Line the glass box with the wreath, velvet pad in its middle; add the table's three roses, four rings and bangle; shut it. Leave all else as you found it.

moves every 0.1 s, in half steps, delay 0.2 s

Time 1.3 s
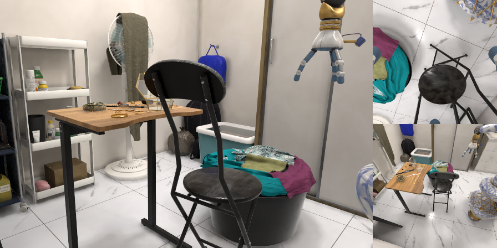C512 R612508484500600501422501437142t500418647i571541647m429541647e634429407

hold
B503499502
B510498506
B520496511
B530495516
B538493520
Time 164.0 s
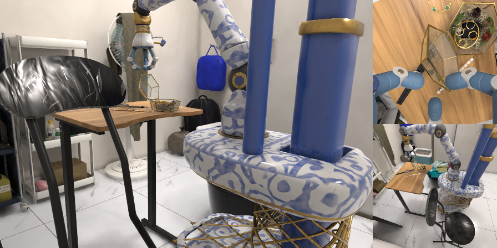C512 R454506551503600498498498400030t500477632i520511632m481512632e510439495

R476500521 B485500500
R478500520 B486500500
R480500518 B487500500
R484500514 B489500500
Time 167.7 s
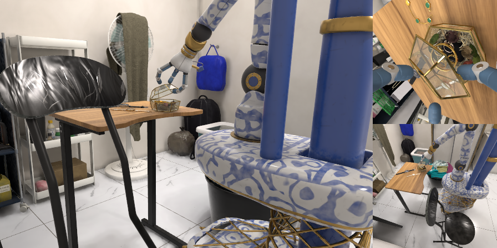C512 R481521535449579533487531406061t500462640i534520641m466519640e558426463

R506522496502500504500t500499501e527506531
R508516494500500500500e518504520
R512512492498500498500
R514508492498500496500
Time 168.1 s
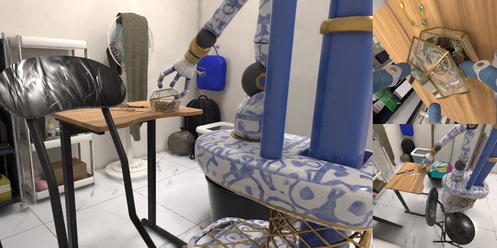C512 R483525534446577534486532406069t500458644i538521645m463521644e564427468

R512508494498500494500
R510510492496500494500i499500499
R512510492494500492500
R514510490494500490500
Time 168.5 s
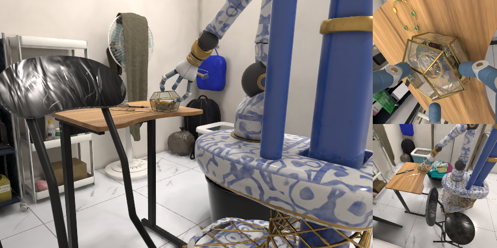C512 R486526532448579533487531406069t500458644i537521645m463521644e564426467

R516508492494500488500
R512504494
hold
R500498498498500500500
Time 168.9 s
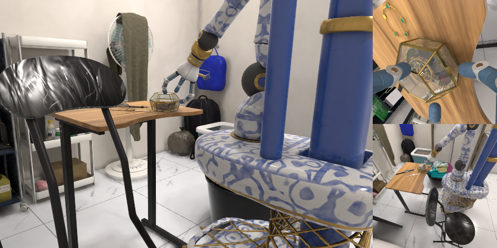C512 R489529530454583530489528405068t500458644i536521644m463521644e562426465

hold
hold
R500500502
hold
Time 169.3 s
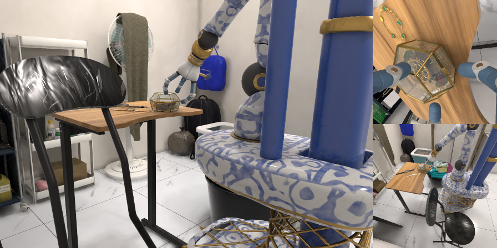C512 R489528530454584529489527404068t500458644i536521644m463521644e562426465

R500500500
R502492496498500498500
R512472490496500492500
R520450488490500484500
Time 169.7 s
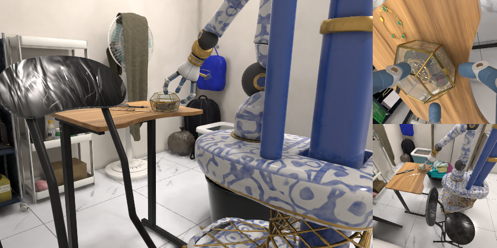C512 R489528530454584529489527404068t500458644i536521644m463521644e563426465

R522430490483500472500
R516420492479500466500
R512418494479500466500
R508426494481500472500
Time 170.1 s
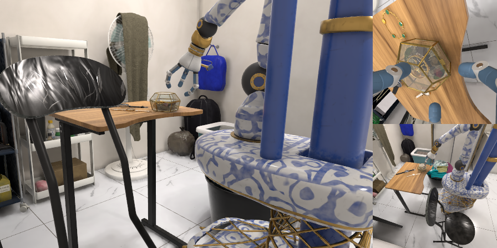C512 R493517528466592522492520402068t500458644i536521644m463521644e565426460

R504436496484500478500
R502452498490498484500
R500476498494498492500
R500492498
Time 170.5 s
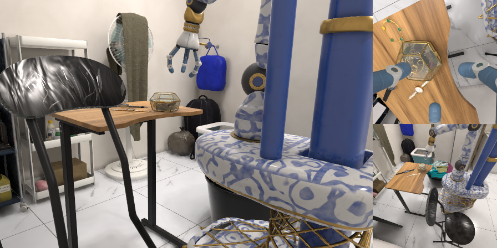C512 R495503526483598511494510401068t500458644i536521644m463521644e561426462

hold
hold
B498500500
B492498500
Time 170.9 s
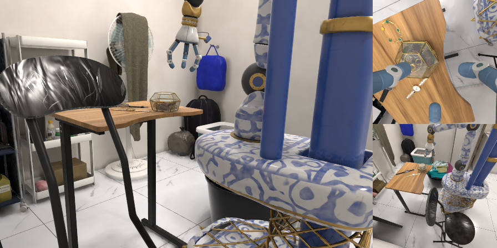C512 R495501526485598509495509400068t500458644i536521644m463521644e560426462

B481496500
B468493500
B457491500
B449489499
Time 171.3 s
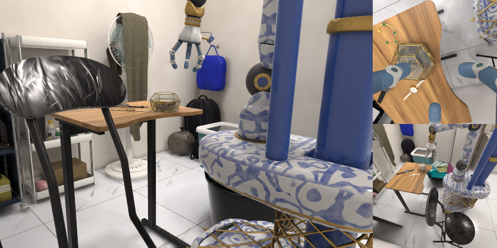C512 R502501522486599509495508400068t500458644i536521644m463521644e566426459

B443487499
R500500500 B437486500
B434485500
B434486499
